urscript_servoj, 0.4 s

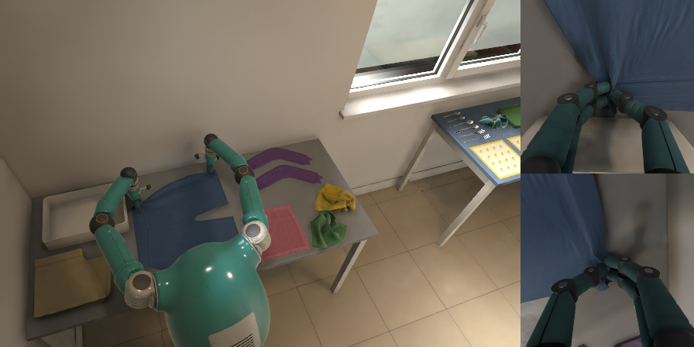R joints 108 49 -81 37 100 -83 34, 692 -301 26, 2 5 -100, 93 -38 0, 0, tips 0 -8 145, 12 5 145, -12 5 146. L joints 114 39 -87 55 -81 82 -150, 650 117 24, 0 1 -100, -98 18 0, 0, tips 0 12 145, 12 -4 147, -12 -5 147. Torso joints 386. Base. Camera -540 201 1567, 54 -36 -76, -49 -87 7
servoj([1.8853, 0.8503, -1.4220, 0.6475, 1.7511, -1.4508, 0.5856]) # right
rq_move(255) # right
set_thumb([0.000, -0.008, 0.145]) # right
set_index([0.012, 0.005, 0.145]) # right
set_middle([-0.012, 0.005, 0.146]) # right
servoj([1.9922, 0.6779, -1.5170, 0.9683, -1.4187, 1.4295, -2.6174]) # left
rq_move(255) # left
set_thumb([0.000, 0.012, 0.145]) # left
set_index([0.012, -0.004, 0.147]) # left
set_middle([-0.012, -0.005, 0.147]) # left
set_torso([0.386])
set_base([0.000, 0.000, 0.0000])

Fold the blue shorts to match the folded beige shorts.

servoj([1.9332, 0.9887, -1.4592, 0.9126, 1.7694, -1.4390, 0.7038]) # right
set_thumb([0.000, 0.020, 0.126]) # right
set_index([0.012, -0.015, 0.134]) # right
set_middle([-0.012, -0.018, 0.133]) # right
servoj([2.0276, 0.7431, -1.5419, 1.0937, -1.4008, 1.4148, -2.5513]) # left
set_thumb([0.000, -0.016, 0.128]) # left
set_index([0.012, 0.020, 0.133]) # left
set_middle([-0.012, 0.019, 0.133]) # left
set_torso([0.387])
set_base([0.000, 0.000, -0.0001])
